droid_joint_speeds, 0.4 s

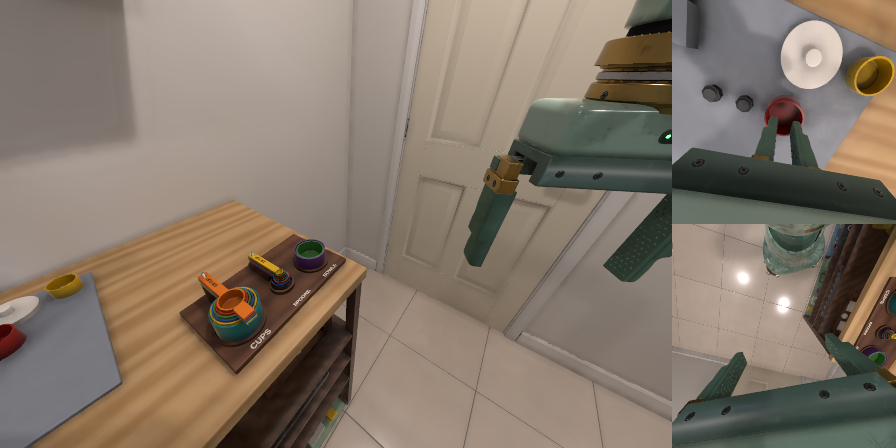R joints 145 39 -90 112 -95 127 -148, 383 -149 278, 0 0 -100, 0 100 0, 110. L joints 106 106 -85 96 -131 121 12, 321 628 66, 0 -1 -100, 89 -45 0, 19. Torso joints 220. Base. Camera 207 14 412, 82 13 -55, 15 -99 0

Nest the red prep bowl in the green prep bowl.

[0.00, 0.00, 0.00, 0.00, 0.00, 0.00, 0.00, 0.00, 0.00, 0.00, -0.01, -0.01, 0.01, -0.01, 0.00, 0.83, 0.000, 0.000, 0.000, 0.000]
